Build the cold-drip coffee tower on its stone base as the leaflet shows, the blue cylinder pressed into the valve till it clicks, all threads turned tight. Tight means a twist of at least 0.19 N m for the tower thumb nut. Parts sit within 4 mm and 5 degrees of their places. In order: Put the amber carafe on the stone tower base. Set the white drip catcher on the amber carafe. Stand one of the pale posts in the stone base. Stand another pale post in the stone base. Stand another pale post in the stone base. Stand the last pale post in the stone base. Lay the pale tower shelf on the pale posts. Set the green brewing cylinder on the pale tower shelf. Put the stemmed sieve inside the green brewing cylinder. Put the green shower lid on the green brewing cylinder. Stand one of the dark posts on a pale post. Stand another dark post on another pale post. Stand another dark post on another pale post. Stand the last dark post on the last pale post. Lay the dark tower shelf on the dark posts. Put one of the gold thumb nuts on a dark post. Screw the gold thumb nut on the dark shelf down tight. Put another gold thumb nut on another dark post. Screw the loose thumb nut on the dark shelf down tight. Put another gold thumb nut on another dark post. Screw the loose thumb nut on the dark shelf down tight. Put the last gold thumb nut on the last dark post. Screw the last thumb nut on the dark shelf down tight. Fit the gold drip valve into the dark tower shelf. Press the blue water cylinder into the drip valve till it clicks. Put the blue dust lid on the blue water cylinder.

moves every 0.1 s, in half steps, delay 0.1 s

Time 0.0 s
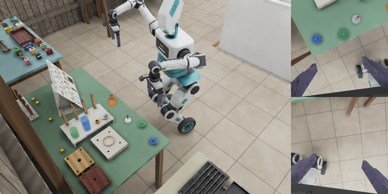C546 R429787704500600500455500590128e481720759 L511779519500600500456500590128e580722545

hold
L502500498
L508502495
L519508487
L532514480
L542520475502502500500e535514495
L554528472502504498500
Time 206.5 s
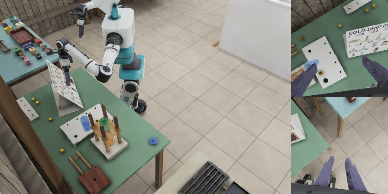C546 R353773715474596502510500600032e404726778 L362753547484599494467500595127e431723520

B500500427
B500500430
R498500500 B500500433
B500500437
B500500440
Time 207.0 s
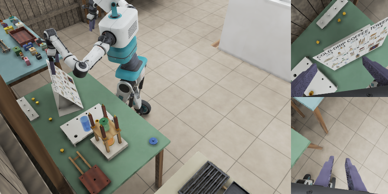C546 R373773741475596509537500593032e439726788 L336753577483599499494500600127e395723532

B500500444
B500500448
B500500452
L500500498 B500500455
B500500459
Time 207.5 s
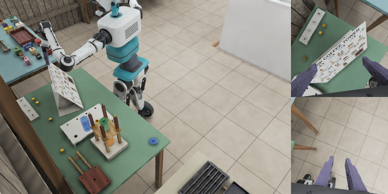C546 R393773757478596514555500583032e467726789 L322753604483598503515500599127e370723548

B500500464
B500500469
R498500498 B500500474
B500500479
L500500498 B500500484
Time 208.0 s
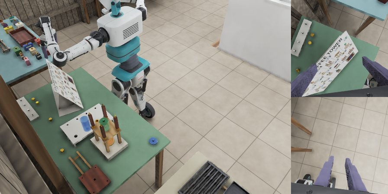C546 R406773764480596517566500575032e484726787 L317753622483598505528500596127e357723560

B500500488
B500500493
B499500497
B494500500
B486500500
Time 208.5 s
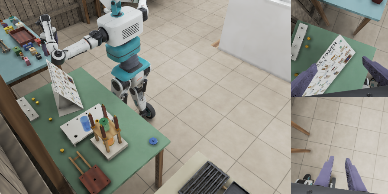C546 R411773766481596518569500573032e489726786 L315753628483598506532500595127e354723564

B477500500
B468500500
L502498498 B460500500
B453500500
B448500500
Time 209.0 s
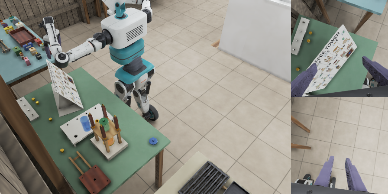C546 R421773756481597518569500573032e499726776 L325753618484599505532500595127e364723554

B442500499
R500500500 B438500499
B434500500
B432500500
B431500500
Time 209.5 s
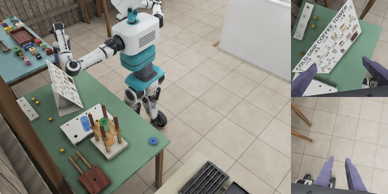C546 R447773731481597518569500573032e529726748 L352753593483598506532500595127e393723527

B432500499
B433500499
B435500500
B438500500
B443500500
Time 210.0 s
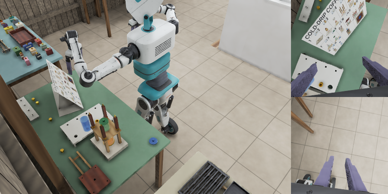C546 R472773708481596518569500572032e550726728 L376753570483598506532500595127e414723507

B448500500
B455500500
B462500499
B470500500
B478500500
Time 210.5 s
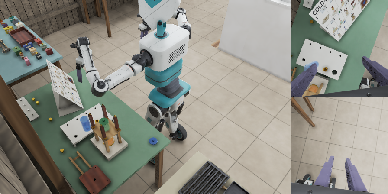C546 R492773689481596518569500572032e570726709 L396753551483598506532500595127e434723488

B487500500
B495500501
B500500509
B501500522
R498500498 L500500498 B500500536
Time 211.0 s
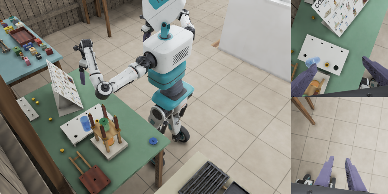C546 R494773684481596518568500574032e571726706 L401753545483598505531500595127e441723480

L500500496 B499500549
L500500496 B499500559
R498500500 B500500567
B500500571
B500500572
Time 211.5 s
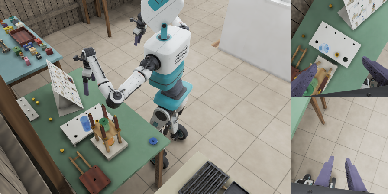C546 R471773671477597513550500586032e540726708 L411753515483598502510500600127e466723460

L502500498 B500500570
B500500565
B500500557
L498500502 B500500547
B500500534
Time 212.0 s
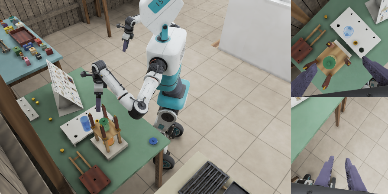C546 R451773653475597508530500595032e513726705 L428753486482598498487500599127e491723447

B500500519
R502500502 L500500502
L500500504
hold
hold
